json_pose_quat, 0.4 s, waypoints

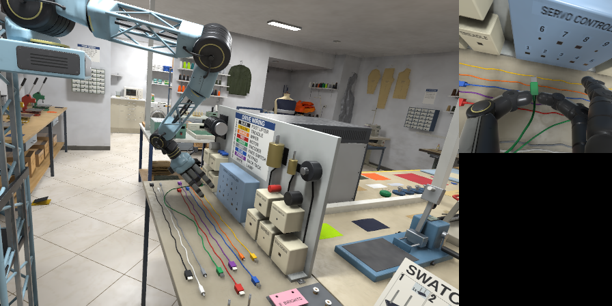R 618 106 119, 62 -6 -78, 7 -99 13, 7, tips 0 -18 159, 30 96 176, 0 13 161, -30 95 176. Base. Camera 230 -982 565, 43 87 -24, 90 -41 11
{"arm": {"position": [0.618, 0.106, 0.119], "rotation": [0.050, 0.942, 0.052, 0.328], "gripper": 0.007, "thumb": [0.000, -0.018, 0.159], "index": [0.030, 0.096, 0.176], "middle": [0.000, 0.013, 0.161], "ring": [-0.030, 0.095, 0.176]}, "base": [0.000, 0.000, 0.000]}

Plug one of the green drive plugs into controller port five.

{"arm": {"position": [0.663, -0.044, 0.080], "rotation": [0.093, 0.940, -0.064, 0.323], "gripper": 0.000, "thumb": [0.000, 0.001, 0.146], "middle": [0.000, -0.015, 0.140]}}
